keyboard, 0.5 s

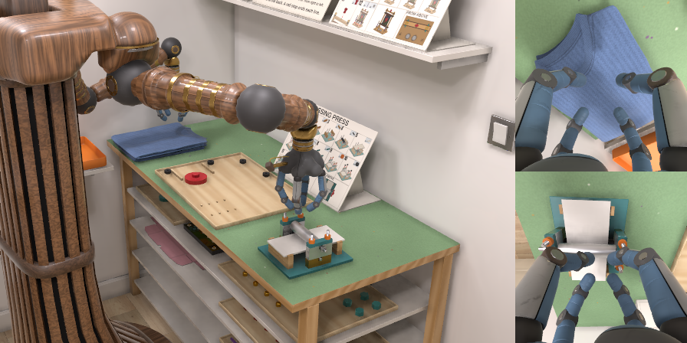R 135 872 1748, 0 100 0, 26 0 97, 36, tips 0 -28 179, 28 0 179, 0 28 179, -28 0 179. L -339 894 2619, 0 100 0, 63 0 -78, 70, tips 0 45 179, 45 0 179, 0 -45 179, -45 0 179. Base. Camera 1030, 0 40 92, 100 -1 0

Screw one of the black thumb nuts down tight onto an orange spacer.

R> a35 f6 w126 z2 L> x1
